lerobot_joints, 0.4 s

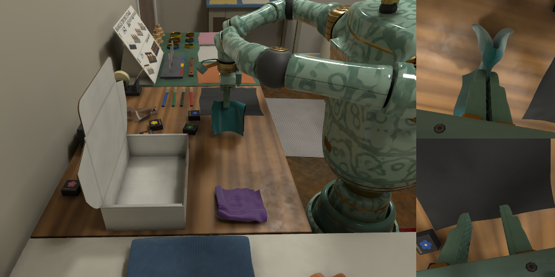R joints 96 77 -93 118 116 -101 -16, 418 -372 112, 0 -1 -100, -100 2 0, 35. L joints 101 -22 -97 56 126 -101 108, 454 -175 128, 0 0 -100, -2 -100 0, 2. Torso joints 267. Base. Camera 527 785 648, -1 -82 -57, -100 1 0
{"right_j1.pos": 95.6, "right_j2.pos": 76.9, "right_j3.pos": -93.1, "right_j4.pos": 118.3, "right_j5.pos": 116.1, "right_j6.pos": -100.8, "right_j7.pos": -16.2, "right_grip.pos": 32, "left_j1.pos": 101.2, "left_j2.pos": -21.8, "left_j3.pos": -97.5, "left_j4.pos": 56.3, "left_j5.pos": 126.0, "left_j6.pos": -101.2, "left_j7.pos": 108.4, "left_grip.pos": 2, "t1.pos": 266.8, "forward.pos": 0.0, "left.pos": 0.0, "turn_left.pos": 0.0}

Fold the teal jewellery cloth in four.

{"right_j1.pos": 95.6, "right_j2.pos": 76.9, "right_j3.pos": -93.2, "right_j4.pos": 118.3, "right_j5.pos": 116.1, "right_j6.pos": -100.8, "right_j7.pos": -16.2, "right_grip.pos": 32, "left_j1.pos": 101.2, "left_j2.pos": -21.8, "left_j3.pos": -97.5, "left_j4.pos": 56.3, "left_j5.pos": 126.0, "left_j6.pos": -101.2, "left_j7.pos": 108.3, "left_grip.pos": 0, "t1.pos": 266.8, "forward.pos": -0.1, "left.pos": 0.0, "turn_left.pos": 0.0}
